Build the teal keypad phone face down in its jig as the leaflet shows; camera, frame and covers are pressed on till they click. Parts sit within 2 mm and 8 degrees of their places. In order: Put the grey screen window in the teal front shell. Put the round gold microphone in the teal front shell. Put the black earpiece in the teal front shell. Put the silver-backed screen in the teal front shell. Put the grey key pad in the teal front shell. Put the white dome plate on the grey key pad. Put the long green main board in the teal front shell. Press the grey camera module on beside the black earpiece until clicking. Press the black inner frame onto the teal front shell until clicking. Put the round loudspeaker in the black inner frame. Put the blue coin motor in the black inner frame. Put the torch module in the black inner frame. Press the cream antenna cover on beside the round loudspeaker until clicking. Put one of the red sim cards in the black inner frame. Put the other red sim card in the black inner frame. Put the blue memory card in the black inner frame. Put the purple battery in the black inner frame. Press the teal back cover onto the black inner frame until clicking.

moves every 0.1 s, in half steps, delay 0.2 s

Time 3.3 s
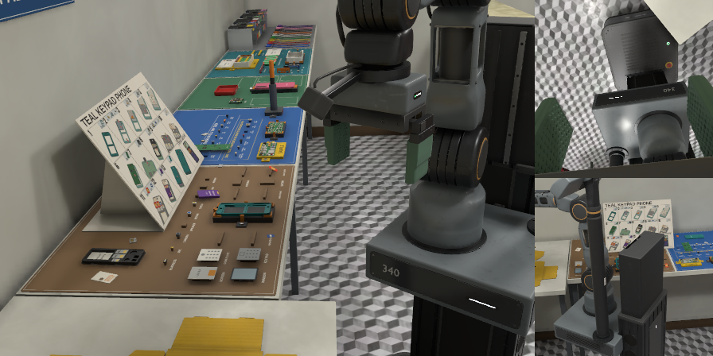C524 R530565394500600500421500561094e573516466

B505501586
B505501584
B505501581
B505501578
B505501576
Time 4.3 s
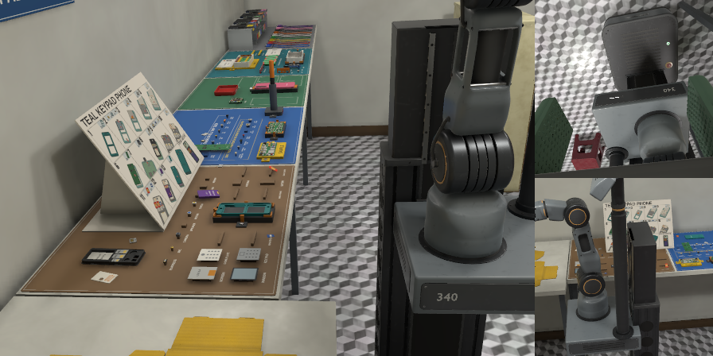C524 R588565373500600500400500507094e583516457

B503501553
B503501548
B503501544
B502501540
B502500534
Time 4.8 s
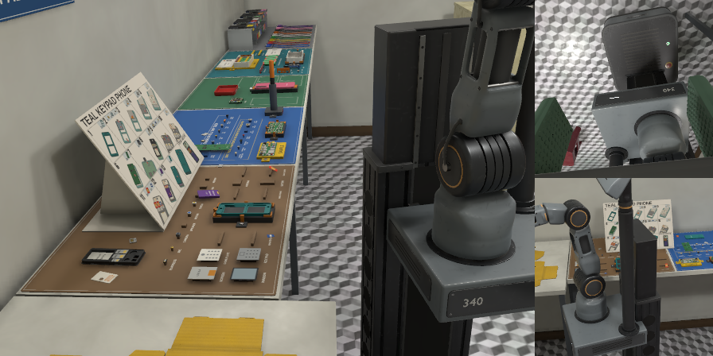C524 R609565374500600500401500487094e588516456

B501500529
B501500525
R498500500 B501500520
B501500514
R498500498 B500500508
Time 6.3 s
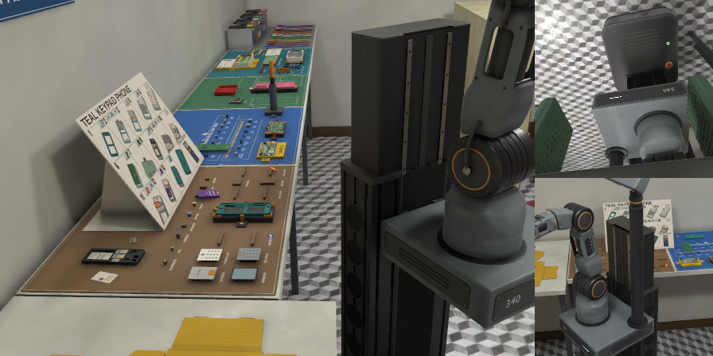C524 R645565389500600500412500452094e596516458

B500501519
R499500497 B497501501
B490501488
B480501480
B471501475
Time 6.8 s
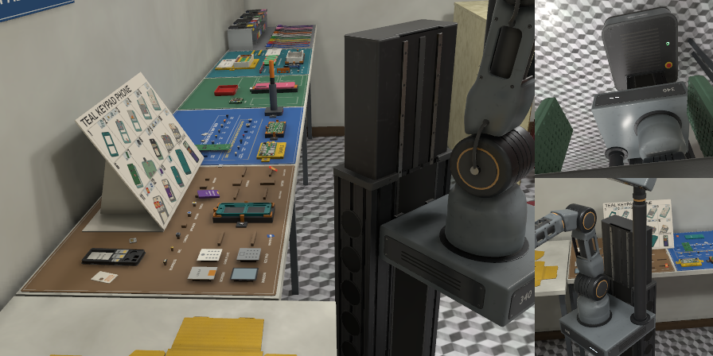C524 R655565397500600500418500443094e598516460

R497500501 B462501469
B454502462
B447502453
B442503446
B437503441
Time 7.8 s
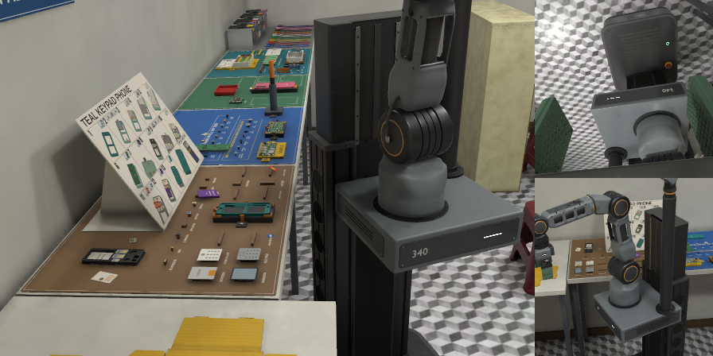C524 R601565423500600501404500473094e570516501

B431504434
B435504438
B440504442
B446503448
B453502457
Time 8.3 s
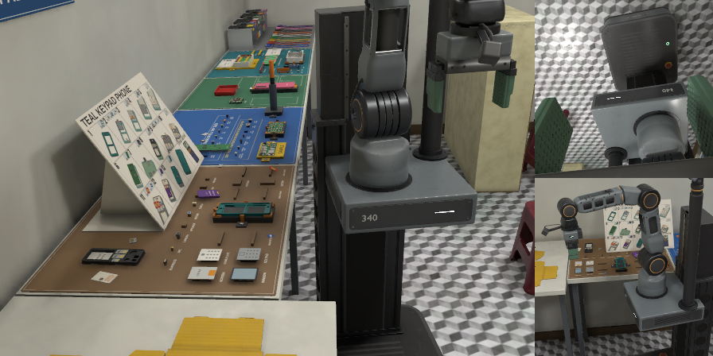C524 R570565453500600500400500497094e559516536

R502502500 B461502465
B469501471
R502500498 B478501480
B487501491
hold
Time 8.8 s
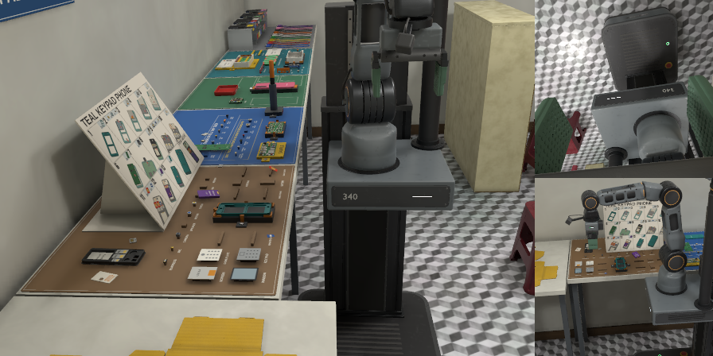C524 R554565476500600500401500514094e556516560

hold
hold
hold
hold
B500500500 E496500
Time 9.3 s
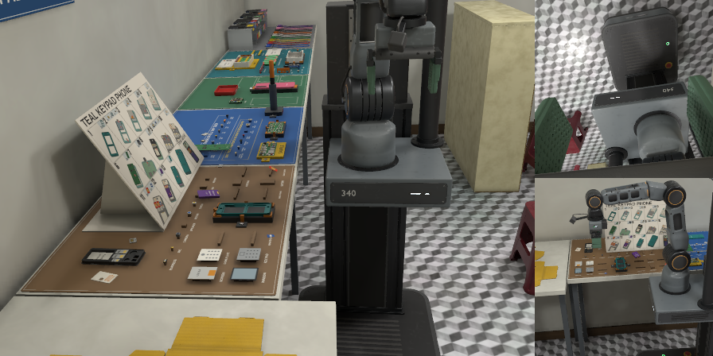C524 R554565479500600500401500515094e556516563

E478499
E449499
E415498
E384497
E361496
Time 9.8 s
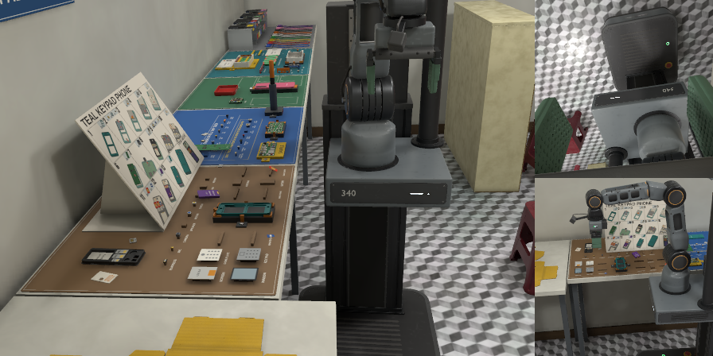C524 R554565479500600500401500515094e556516563

E349496
E349496
E361497
E384497
E415498
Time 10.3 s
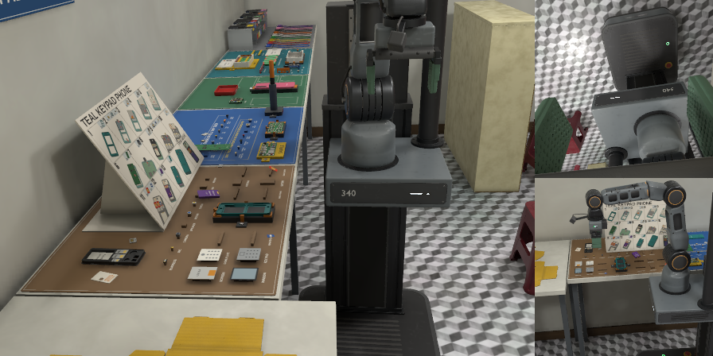C524 R554565479500600500401500515094e556516563

hold
hold
hold
hold
hold
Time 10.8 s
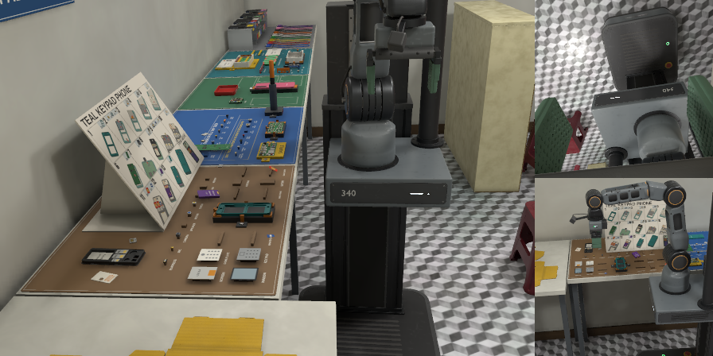C524 R554565479500600500401500515094e556516563

hold
hold
R484510496500500500468
R465524489
R440546482
R419564475
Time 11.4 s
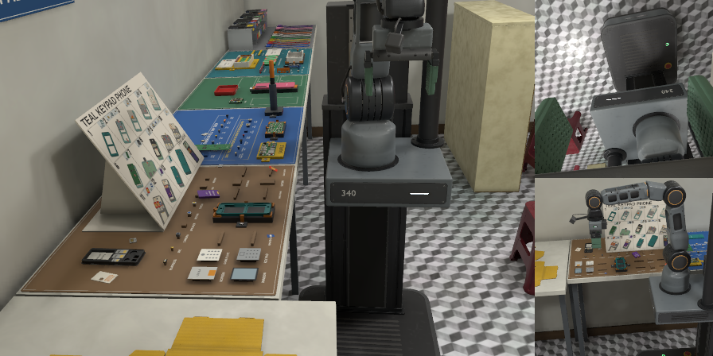C524 R552566478500600500401500515094e556516563

R407576471500498500500
R403578471
R401578471
R401578471
R401580471500498502500
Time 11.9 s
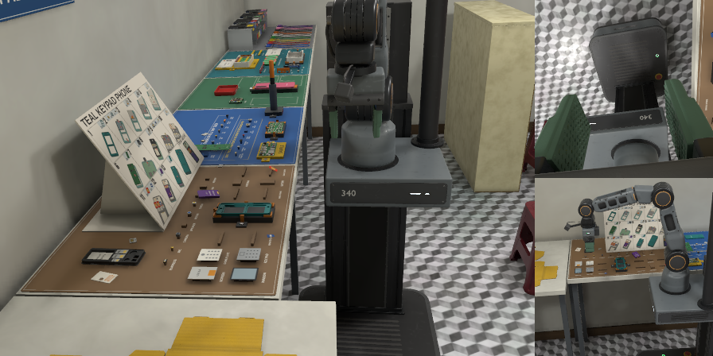C524 R530584472501600501401501514062e552518553

R403580471
R403578471
R401578471498498502500
R401578471
R403578469
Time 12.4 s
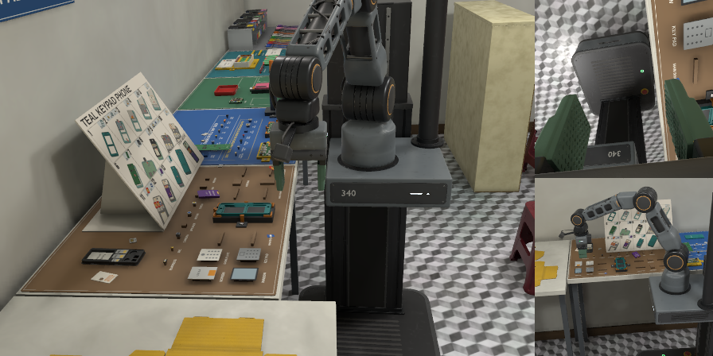C524 R505604464501600501401501513062e541525537

R407582469
R415584474500498502500
R434582481
R457576486
R481560491
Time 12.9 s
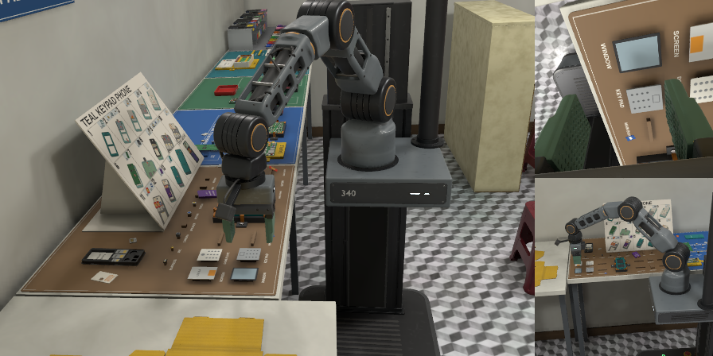C524 R481625457500600501401500512062e525540523

R495540495
R500520500
hold
R500500500
hold
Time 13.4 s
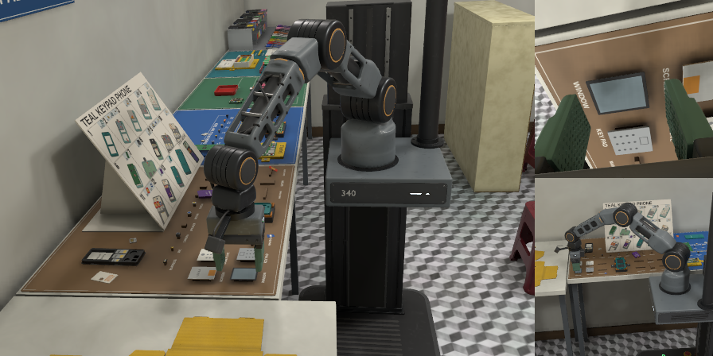C524 R477637456500600500401500511062e520549518

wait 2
R505516505
R509530507
R507530507
R504520503
hold
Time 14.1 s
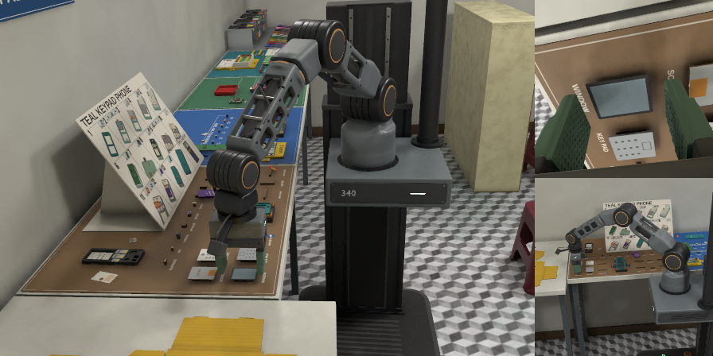C524 R478640457500600500401500511062e520549518

hold
hold
hold
hold
R500500500500500500486
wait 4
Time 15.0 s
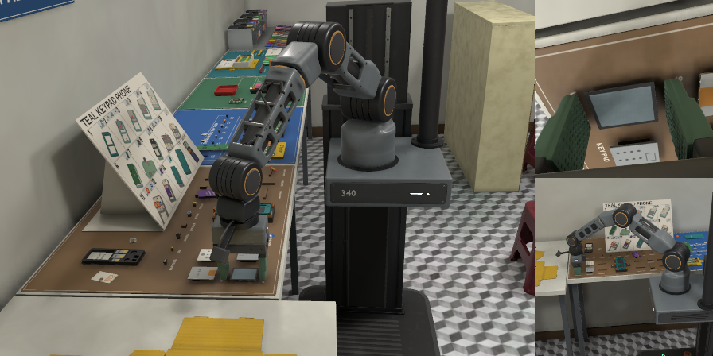C524 R479643457500600500401500511062e520550517

hold
R500500500500500500497
hold
R500488502
R500466502
R497446522
R492436559
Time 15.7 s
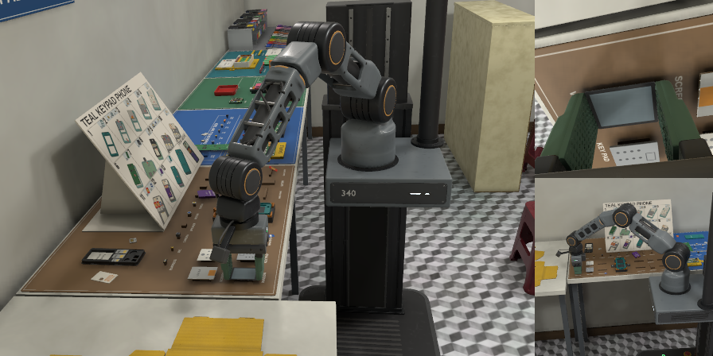C524 R479642457500600500401500511049e520549518

R487446597
R484470621
R483492631
R482500635
R482502635
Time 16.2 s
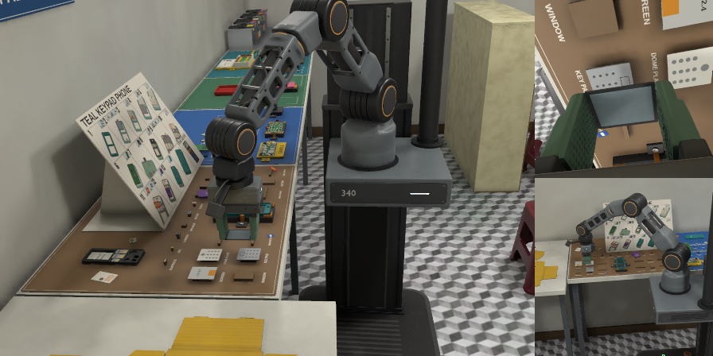C524 R476629475500600500401500511049e523536531

R482504635
R484510623
R486522605
R488534573
R493538535
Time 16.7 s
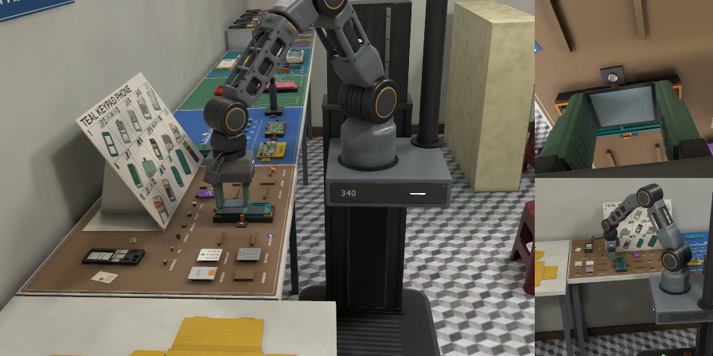C524 R472630509500600499401500512049e525526548

R499530510
hold
R500504500
hold
hold
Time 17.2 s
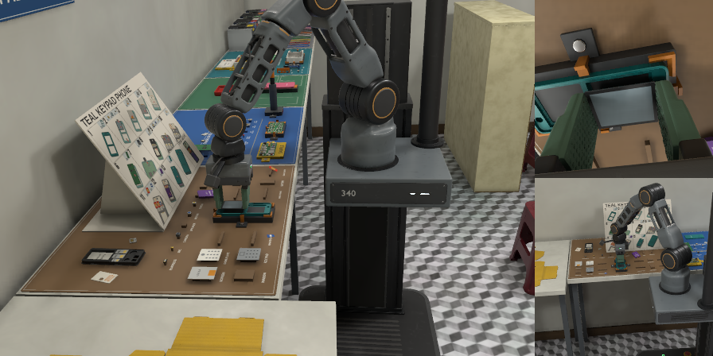C524 R471637519500600500401500511049e522527550

hold
R500504500500498500500
R500508500
R502508500500498500500
hold
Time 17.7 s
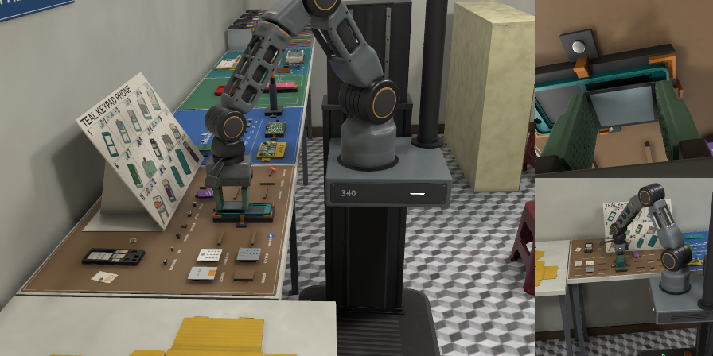C524 R471638518500600500401500511049e522527549

hold
hold
hold
R500500500500500500506
hold
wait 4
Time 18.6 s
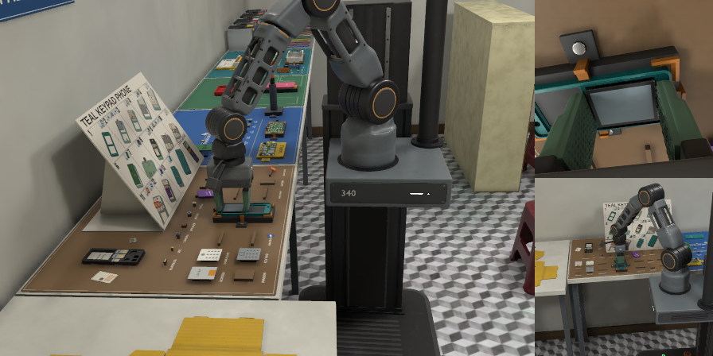C524 R471639519500600500401500510055e521527549

R500494500
R500484500
R500480500
hold
hold
hold
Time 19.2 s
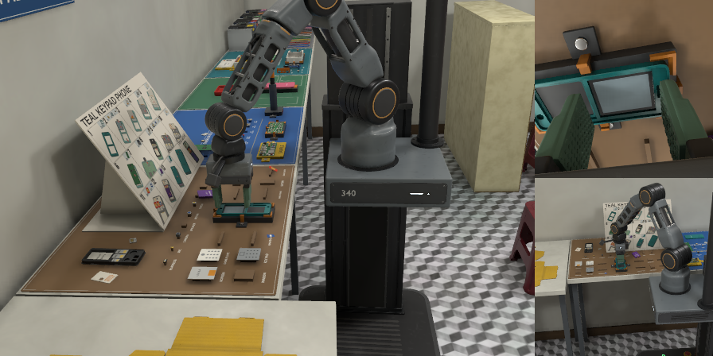C524 R471636519500600500401500510055e523526550

hold
hold
R495484495500504500463
R486472486500514500500
R461470462500540500500
R439482441500568500500
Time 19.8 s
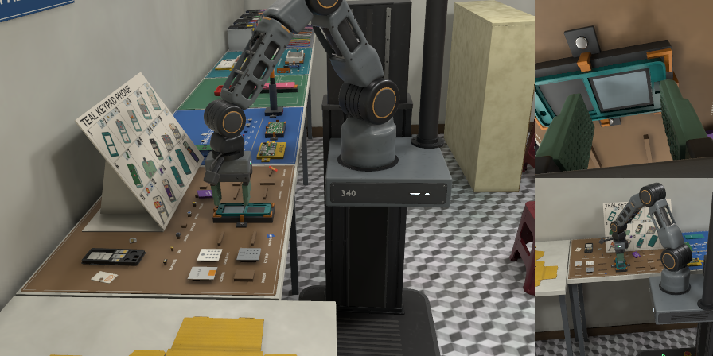C524 R470634518500600500401500512055e523526550

R429492430500586500500
R431498430498592500500
R432498434498596500500
R434500437498596500500
R434504435500594502500
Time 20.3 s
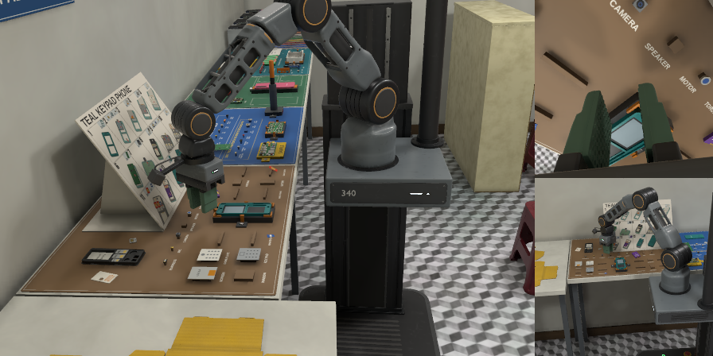C524 R454630502500600500430500571021e515533543

R434508435500590502500
R443522444498576500500
R455534458498560500500
R473536476500536502500
R489532490500516502500
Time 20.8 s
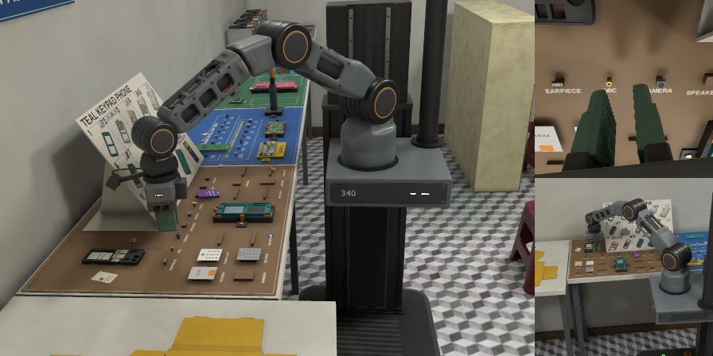C524 R438633487501600500499500600018e503550533

hold
R502506500
hold
R500500500500500500500
hold
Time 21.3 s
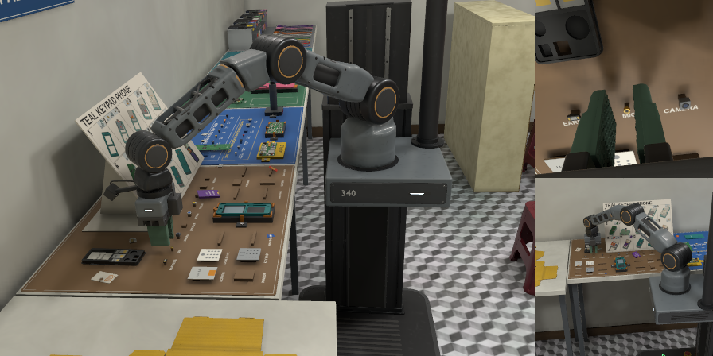C524 R436639485500600500511500599018e500557530

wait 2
R500512500
R500522500
R502522500
R500514500
hold
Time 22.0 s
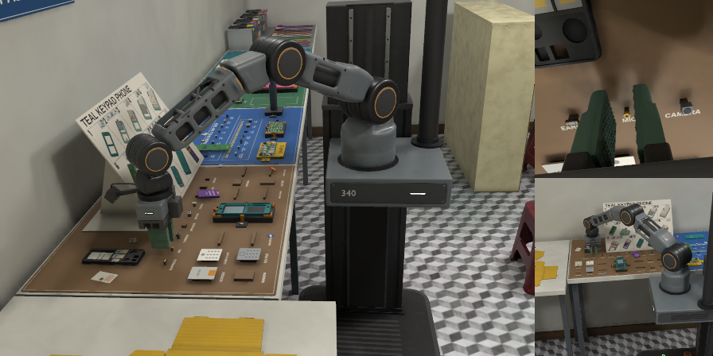C524 R436641485500600500511500599018e500558530

hold
hold
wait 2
R502500498
hold
hold
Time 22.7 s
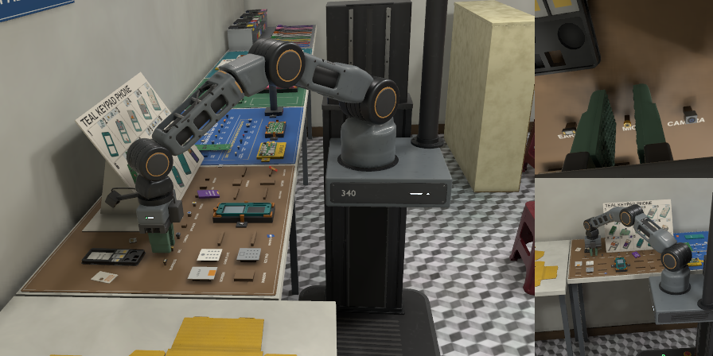C524 R436643485500600500511500599018e499559530

hold
hold
hold
hold
R500500500500500500488
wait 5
R502488500
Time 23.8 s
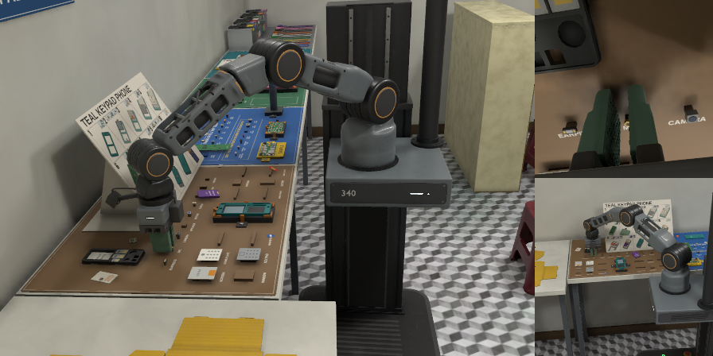C524 R436643485500600500511500599006e500559530

R502466500
R519446513
R548436535
R579446555
R600470568
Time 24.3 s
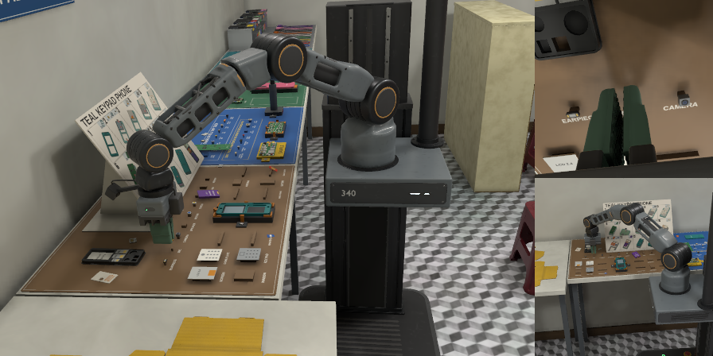C524 R437637485500600500511500599005e502555531

R611492575
R613500578
R613502578
R611504575
R602512570
